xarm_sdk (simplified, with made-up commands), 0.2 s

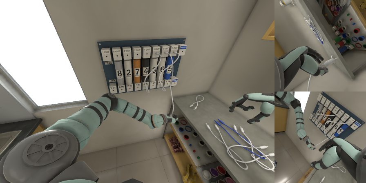R 470 -154 1243, -16 14 -98, 51 86 4, 27, tips 12 12 105, 13 67 106, 5 37 62. L 593 78 970, 92 14 -35, -14 99 5, 25, tips 12 -20 105, 18 -58 105, 3 -58 105. Base. Head 32 34. Camera 83 46 1511, 69 44 -58, 53 -85 -2
right.set_servo_cartesian([469.6, -153.6, 1243.1, 177.5, -12.2, 149.5])
right.set_gripper_position(285)
right.move_thumb(12.1, 12.1, 105.0)
right.move_index(12.6, 66.6, 105.5)
right.move_middle(5.5, 36.8, 62.5)
left.set_servo_cartesian([593.3, 77.6, 969.6, 172.1, 69.1, -179.5])
left.set_gripper_position(267)
left.move_thumb(12.4, -20.2, 104.8)
left.move_index(18.0, -58.0, 105.4)
left.move_middle(3.1, -58.1, 105.2)
base.move(0.0, 0.0, 0.0)
head.move(32.0, 34.0)

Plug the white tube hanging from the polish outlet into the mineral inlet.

right.set_servo_cartesian([469.7, -153.6, 1243.0, 177.5, -12.2, 149.5])
right.set_gripper_position(284)
right.move_thumb(12.3, 11.8, 105.0)
right.move_index(12.2, 66.4, 105.5)
right.move_middle(5.5, 36.8, 62.6)
left.set_servo_cartesian([597.7, 78.3, 967.5, 172.2, 69.3, -179.4])
left.set_gripper_position(265)
left.move_thumb(12.8, -20.1, 104.9)
left.move_index(18.3, -58.5, 105.5)
left.move_middle(3.8, -58.6, 105.8)
base.move(0.2, 0.0, 0.0)
